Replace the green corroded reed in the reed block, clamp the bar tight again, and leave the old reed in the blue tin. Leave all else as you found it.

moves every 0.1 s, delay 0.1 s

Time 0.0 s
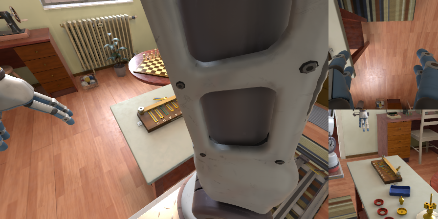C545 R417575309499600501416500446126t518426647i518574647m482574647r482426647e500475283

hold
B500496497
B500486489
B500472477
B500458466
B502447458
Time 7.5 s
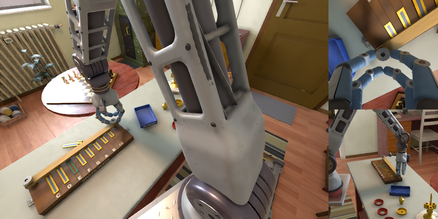C545 R444614353500600500404500472029t519478647i518523647m482509643r482490643e493484309

Rt500495500i500504500m500514503r500486503
Rt500499500i500500499m500510502r500490502
R501500500501502500500t500502500i500499500
R502499499507511500500m500503501
R504498498513521501500
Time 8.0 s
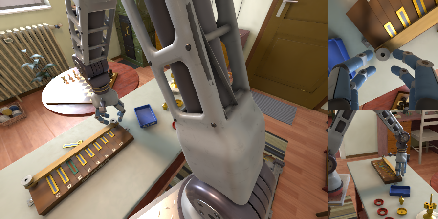C545 R445614353500600502403500475036t519474647i518526646m482524646r482476646e494484308

R504497497516527501500
R504498497516527500500m500501500
R503498497516526499500
R502498497517527497500
R502498496518530494500r500499500
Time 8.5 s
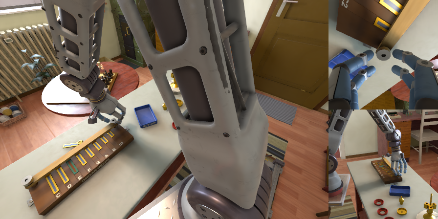C545 R447612352508595530403501525035t519475647i518526647m482525646r482475646e492481299

R501499496516528494500
R500499498510518496500
hold
R501500500501501500500
hold
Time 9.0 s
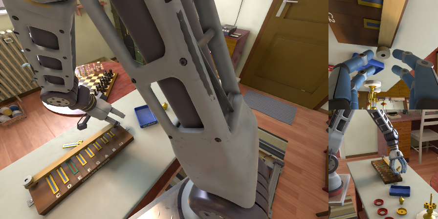C545 R447612352523589540413500550035t519475647i518526647m482525646r482475646e486484298

R500500500
R498500501
R494500503
R491501508
R492501516
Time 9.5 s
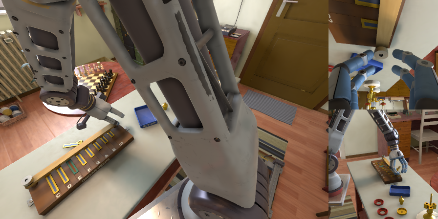C545 R446612352523589540413500550035t519474647i518526647m482525646r482475646e486484298

R494500521500500500500
R490500520t500506499
R485500513t500508498
R482500502t500509498
R484500490t500508498
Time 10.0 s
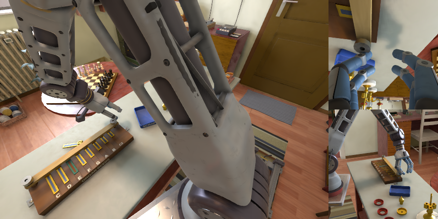C545 R440612360523589540413500549035t518475646i518526647m482525646r482475646e482487302

R490500480
R497500476t501500500
R505500478t501497501
R512500484t501495502
R515500495t500495502
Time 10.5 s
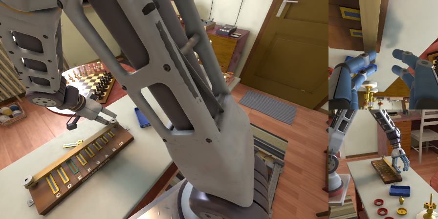C545 R440612350523589540413500550029t519480645i518526647m482525646r482475646e482486297

R516500506t500494502
R513500517t499493502
R507500523
R498501525
R490500521t499506499
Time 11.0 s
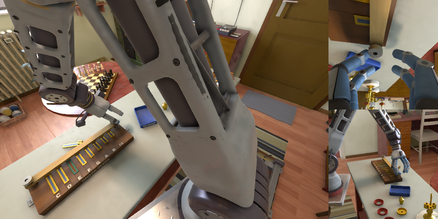C545 R444612357523589540413500550042t518468648i518526647m482525646r482475646e484485301

R484500512t499507499
R482498503t500509498
R483493496t501509498
R488489494499502501500t501506499
R496487495497505502500t501501500
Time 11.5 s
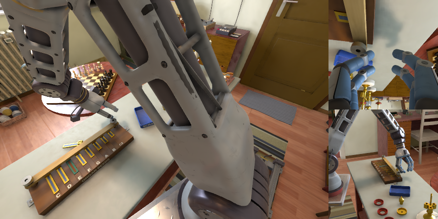C545 R437609359523589540413500550032t518477646i518526647m482525646r482475646e482487301

R505489496494509504500t501498500
R511494495491515507500
R515499494488519510500t500498500
R516502493487521511500
R516502492488521512500
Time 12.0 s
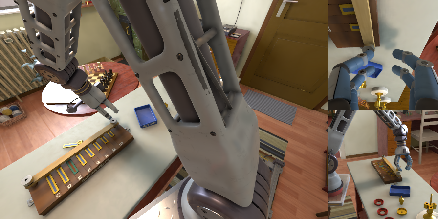C545 R443607355518597518430500571034t519475646i518526647m482525646r482475646e489484303

R516503491489521513500
R516502492491520513500
R513502493493516511500
R509502495495512508500
R505501497
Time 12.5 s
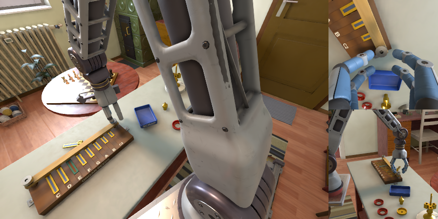C545 R449608351501600501455500589034t518475646i518526647m482525646r482475646e499480304

hold
R500500500500500500500
hold
R497499497500503500500t500498500i500501500m500502500r500498500
R490496487500510500500
R482494475500519500500
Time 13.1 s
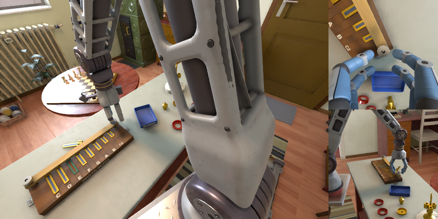C545 R449608350500600500459500591036t518474646i518526647m482526646r482474646e499480303

R473495463500527500500
R467498456500533500500
R464500453500536499500
R464500453500536499500
R463499453500536500500
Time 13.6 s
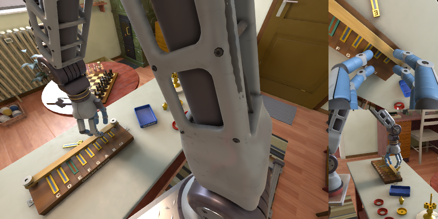C545 R435606332500600500505500600037t518473646i518527647m482527646r482473646e494479296

R462499453500536501500
R461499454500537500500
R461499454500537500500
R460499455500536500500
R460500455500536501500
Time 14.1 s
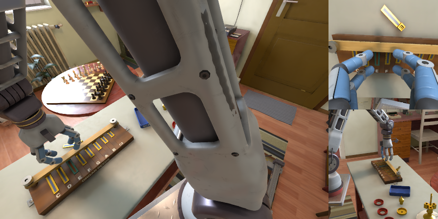C545 R414606305501600501569499573037t518473646i518527647m482527646r482473646e482483285

R460500456500536500500
R463502460500533500500
R473510472499524500500
R484514484499514501500
R493510494500506501500
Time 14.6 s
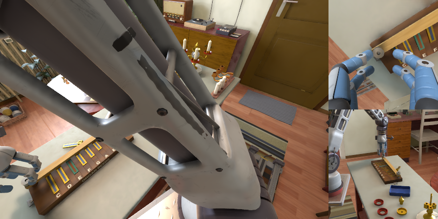C545 R396608286501600500596499528037t518473646i518527647m482527646r482473646e471489279

R498503498500502501500
hold
hold
hold
R500504499500502500500i500499500
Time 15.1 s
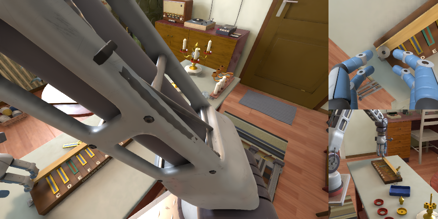C545 R395610285500600500597500525037t518473646i518527647m482527646r482473646e470490278

R500509498500504500500t500501500i500497500m500498500r500502500
R500511499t500507498i500489497m500489497r500510497
R500508500t500502500i500498500m500497500r500502500
R500505500t500504501i500497501m500496501r500503501
R500503500t500505501i500502501m500496501r500504501
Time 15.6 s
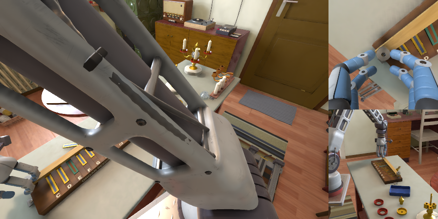C545 R395613284500600500598500521029t518477645i518522646m482522646r482478645e469491278

Rt500509501m500496501r500509501
Rt500505500m500495500r500504500
R500500500t500499500i500501500m500495500r500504500
Rt500509497i500488497m500489496r500510496
R501500500500499499500t500522490i500470487m500473486r500527486
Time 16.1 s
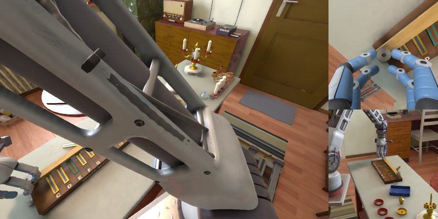C545 R395614284500600500598500522024t518481647i518522646m482514646r482485646e468491278

R501500500500492499500t500533482i500457475m500462474r500539474
R503500501500481500500t500534480i500457473m500468477r500532477
R506500503500463501500t500532482i500458475m500471481r500529481
R508499505500447500500t500526487i500465482m500478487r500522487
R507499507500439500500t500524489i500468485m500481490r500519490
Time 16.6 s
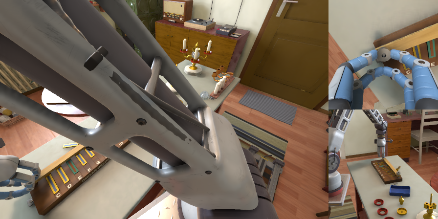C545 R397614285500600500576500565019t519484646i518519646m482505642r482495641e469491279

R506499508499437500500t500526487i500465482m500478487r500522487
R504499510499437500500t500528486i500463480m500475485r500525485
R501500510500437501500t500527486i500464481m500476486r500524486
R499500510500436501500i500465482m500477486r500523486
R497499510499436501500t499526487i500466483m500478487r500522487
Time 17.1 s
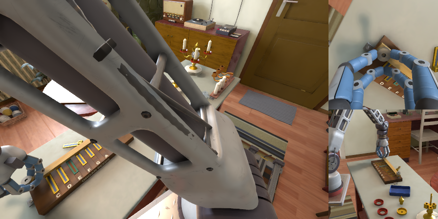C545 R399614289500600500475500597019t519484646i518519646m482505642r482495642e470490281

R494499509499437500500
R492499508500437501500t499525488i500467484m500479488r500520488
R491499506500437501500t500525488i500468484m500480488
R490500504500437501500t500519492i500475490m500484492r500515492
R489500502499437500500t500507498i500491498m500494498r500506498
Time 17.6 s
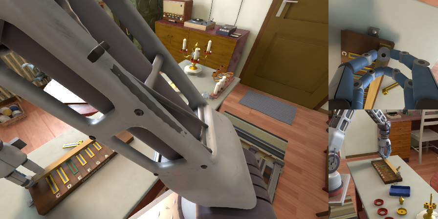C545 R396614293500600500405500530020t518483646i518519646m482505642r482495642e469491282

R489499500499438500500t499500500i500500501m500499500r500500501
R490500498499442501500t500500499i500501500m500500499r500499500
R492500497500450501500t500500499m500500499
R495500498500469500500i500501499m500501499r500500499
R498500499500488500500t500498500i500503500m500502500r500498500
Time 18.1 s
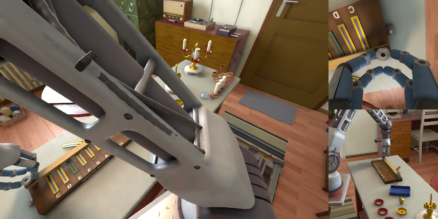C545 R392614292500600500424500435024t518480647i518521646m482507643r482493643e466494282

Rt500494499i500507500m500510501r500490501
Rt500493500m500514503r500485503
R500500500500500500500t500495500m500514503r500486503
R500500500501501500500t500499500i500501500r500490502
R502499500505514503500t500501500i500499500m500505501
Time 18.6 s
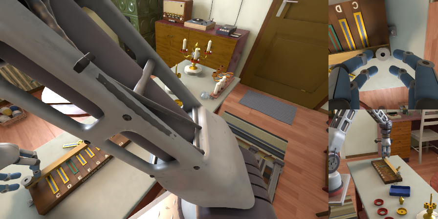C545 R391614292500600501425500434038t518473646i518527646m482522646r482478646e466494282

R505498500510528506500m500503501r500497501
R506497499513536507500
R506498499515538505500
R505498498515538503500
R504499498516539501500
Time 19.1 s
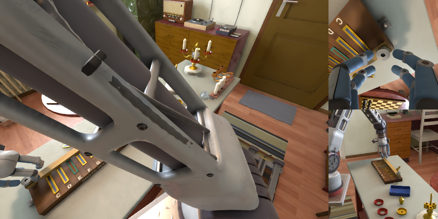C545 R394613292498597523401501487035t518475646i518526646m482525647r482475647e468491275

R498499499519545498500
R494498502520548496500
R493499512514533497500
R494499520506514499500
R489500521t500506499
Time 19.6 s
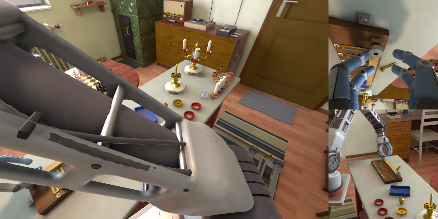C545 R393612297521588541411500546042t518468648i518526646m482525647r482475647e457501272

R484501513t500509499
R482501500t501510498
R485500488t501508498
R492501478t501504499
R500501475
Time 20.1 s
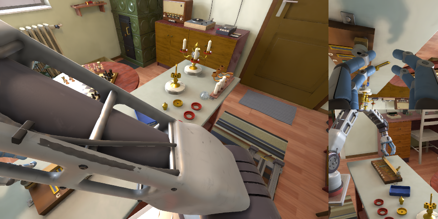C545 R386612296522588541411500546030t518480645i518526646m482525647r482475647e453506271

R509500479t500498501
R515499488t500495502
R517499501t500495502
R515500513t500492502
R509501524t499492502
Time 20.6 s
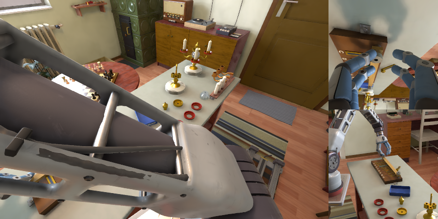C545 R392611291521589541411500546036t520474647i518526646m482525647r482475647e457502269

R501502529
R491502524t498505499
R484501514t499508499
R482500501t500509498
R483500488t501509498
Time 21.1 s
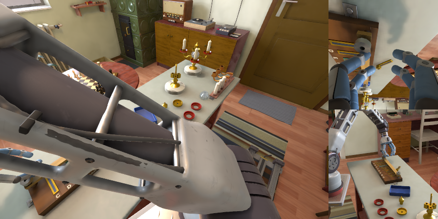C545 R389611300522588541411500546038t517472647i518526646m482525647r482475647e454504273

R491501478t501506499
R500501475
R509500479t501498501
R515500487t501494502
R517500501t501492502
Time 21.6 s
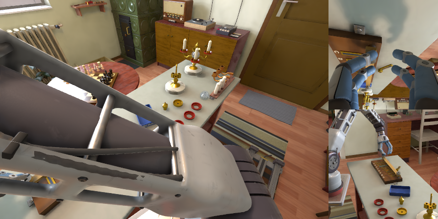C545 R389611290521589541411500546028t519482645i518526646m482525647r482475647e455504268

R516501511t500491502
R511501513t499491502
hold
Rt498500500
Rt499502500
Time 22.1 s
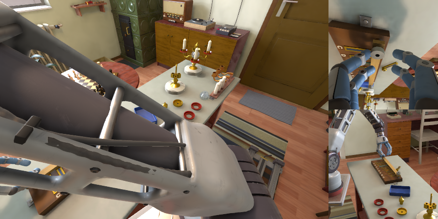C545 R394611293521589541411500546040t519470647i518526646m482525647r482475647e457501270

R499500503t499504500
R498500512t499505499
R496500521t499506499
R490500521t500508498
R484500512t500509498
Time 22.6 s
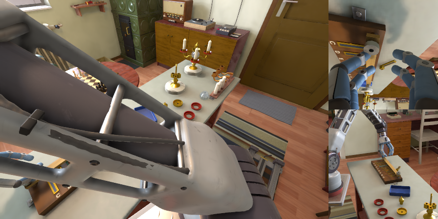C545 R392611299522589541411500546040t517470647i518526646m482525647r482475647e456502273

R482501499t501509498
R484500487t501507499
R491500478
R500501475t501500500
R509500480t500496501
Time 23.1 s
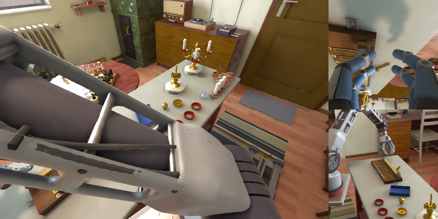C545 R387611293521588541411500546028t518482645i518526646m482525647r482475647e453505270

R515500488t500493502
R517499501t500494502
R516500513t500491502
R509500524t499492502
R501501529
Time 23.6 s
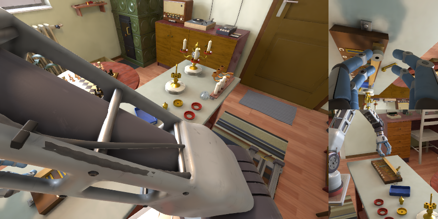C545 R393611292521589541411500546040t520470647i518526646m482525647r482475647e457501269

R491501523t499505499
R484500513t499508499
R482500500t500509498
R483500488t500509498
R491501478t501506499
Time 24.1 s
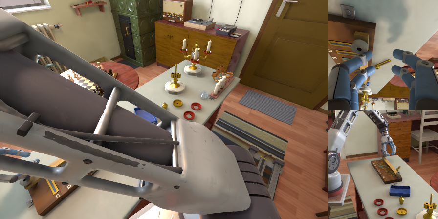C545 R387610298521589541411500546033t517477646i518526646m482525647r482475647e454505272

R500501475
R509500479t501498501
R515500487t501494502
R517500500t501492502
R517501510499503500500t500490503
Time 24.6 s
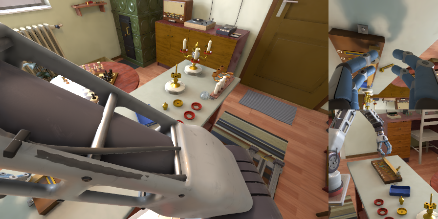C545 R390610290521589541411499546027t519483644i518526646m482525647r482475647e455503268

R517502511493520505500t499489503
R516504506487539510500
R513502499485549516500
R511503495487551518500t500502499
R508502494491551521500t500503499
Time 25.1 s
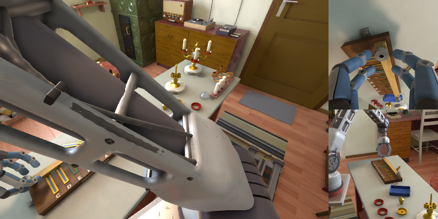C545 R398612290517598510456499590038t519471647i518526646m482525647r482475647e463495278

R505503495495548520500
R503500496497531513500t500502500
R501500498499512505500
R500500500
hold
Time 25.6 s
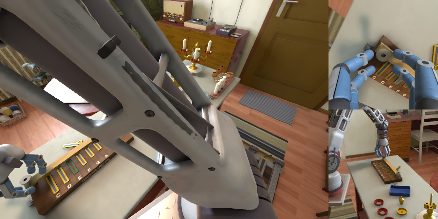C545 R399613288500600500501500600035t519475647i518526646m482525647r482475647e471490280

R500500500500501500500t500502500m500498500r500502500
R500500499500507500500t500505500i500496501m500495500r500505500
R500501498500512500500t500505500i500492501r500505500
R500501498500510500500t500505500i500489500m500495500r500505500
Rt500505500i500494500m500495500r500505500
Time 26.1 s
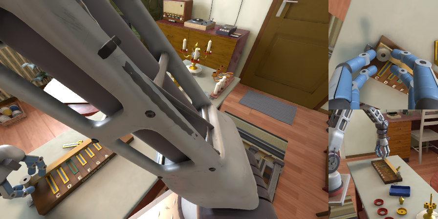C545 R399613288500600500511500599026t519479647i518522647m482521647r482479647e471489280

Rt500505500i500499499m500495500r500505500
Rt500506497i500490496m500492497r500508497
R500500501500498500500t500515493i500474489m500480491r500521491
R500500502500490500500t500523488i500464481m500471483r500529483
R500499503500479500500i500465482m500477487r500523487
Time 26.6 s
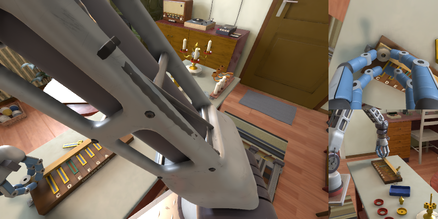C545 R399613288500600500508500600020t519483646i518518646m482506641r482495642e471490280

R499499506500463500500t500523489m500482490r500518490
R498499508499449500500i500466483m500482491
R496499508499443500500
R495499507499442501500
R493499506500442501500t499522490i500467484m500483491r500517491
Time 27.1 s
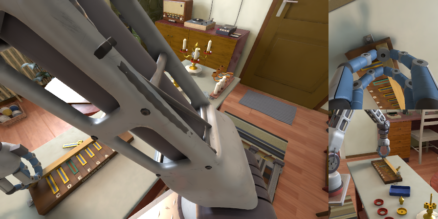C545 R398613292500600500430500572019t519483646i518518646m482505642r482495642e470490282

R493500505500442501500
R492499503500446500500t500521491i500469485m500485492r500516492
R493497502499454500500r500515492
R495498501500471500500i500470486m500486493
Rt500520491m500487493r500514492
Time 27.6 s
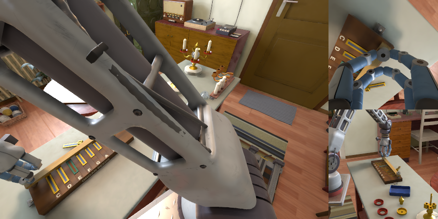C545 R394612293500600500400500496019t519483646i518518647m482505642r482494642e468492282

R500500500500498500500t500519492i500471487r500514493
Ri500472487m500488494r500513494
hold
R500498499500499500500
R501493498500493500500
